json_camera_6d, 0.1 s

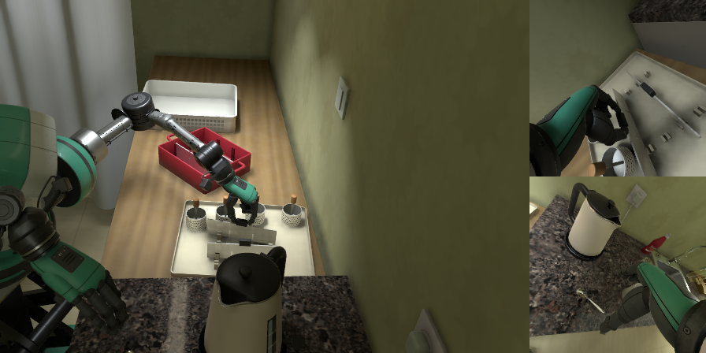R -291 218 792, -9 82 56, 95 23 -19, 96, tips 15 -12 123, 21 106 124, 4 106 125, -13 107 122, -28 104 102. L -64 126 1370, -7 82 57, -98 -15 9, 18, tips 15 -23 124, 15 -68 126, 7 -44 74, -10 -40 66, -21 -40 59. Base. Camera 960, 8 -82 -56
{"right": {"position": [-0.291, 0.218, 0.792], "rotation": [0.284, -0.521, 0.805, 0.955, 0.230, -0.188], "gripper": 0.096, "thumb": [0.015, -0.012, 0.123], "index": [0.021, 0.106, 0.124], "middle": [0.004, 0.106, 0.125], "ring": [-0.013, 0.107, 0.122], "little": [-0.028, 0.104, 0.102]}, "left": {"position": [-0.064, 0.126, 1.370], "rotation": [-0.162, 0.550, -0.819, -0.984, -0.150, 0.093], "gripper": 0.018, "thumb": [0.015, -0.023, 0.124], "index": [0.015, -0.068, 0.126], "middle": [0.007, -0.044, 0.074], "ring": [-0.010, -0.040, 0.066], "little": [-0.021, -0.040, 0.059]}, "base": [0.000, 0.000, 0.000]}

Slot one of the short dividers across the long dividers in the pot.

{"right": {"position": [-0.292, 0.218, 0.792], "rotation": [0.284, -0.521, 0.805, 0.955, 0.230, -0.188], "gripper": 0.096, "thumb": [0.015, -0.012, 0.123], "index": [0.021, 0.106, 0.124], "middle": [0.004, 0.106, 0.125], "ring": [-0.013, 0.107, 0.122], "little": [-0.028, 0.104, 0.102]}, "left": {"position": [-0.064, 0.125, 1.370], "rotation": [-0.161, 0.551, -0.819, -0.984, -0.150, 0.093], "gripper": 0.002, "thumb": [0.015, -0.029, 0.123], "index": [0.016, -0.060, 0.123], "middle": [0.007, -0.044, 0.072], "ring": [-0.010, -0.040, 0.064], "little": [-0.021, -0.040, 0.058]}, "base": [0.000, 0.000, 0.000]}
